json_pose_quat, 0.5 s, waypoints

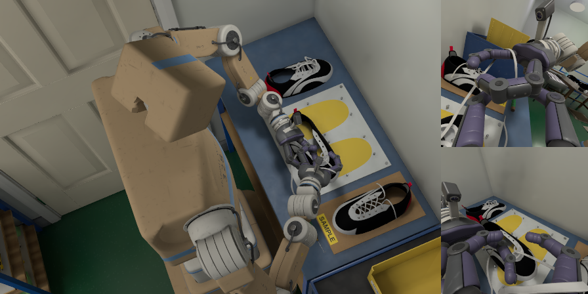R 407 -17 176, 61 69 -38, 71 -69 -12, 34, tips 0 -26 130, 0 25 131. L 346 -48 167, 10 -99 -5, -89 -11 45, 20, tips 0 19 146, 0 -18 147. Base. Camera 51 -580 1660, 5 43 -90, 92 -37 -12
{"right": {"position": [0.407, -0.017, 0.176], "rotation": [0.263, -0.777, -0.289, -0.493], "gripper": 0.034, "thumb": [0.000, -0.026, 0.130], "index": [0.000, 0.025, 0.131]}, "left": {"position": [0.346, -0.048, 0.167], "rotation": [0.567, 0.636, -0.349, 0.389], "gripper": 0.020, "thumb": [0.000, 0.019, 0.146], "index": [0.000, -0.018, 0.147]}, "base": [0.000, 0.000, 0.000]}

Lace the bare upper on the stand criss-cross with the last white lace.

{"right": {"position": [0.408, -0.017, 0.176], "rotation": [0.263, -0.777, -0.290, -0.493], "index": [0.000, 0.025, 0.130]}, "left": {"position": [0.347, -0.052, 0.167], "rotation": [0.566, 0.639, -0.349, 0.387], "gripper": 0.013, "thumb": [0.000, 0.013, 0.146], "index": [0.000, -0.012, 0.147]}}
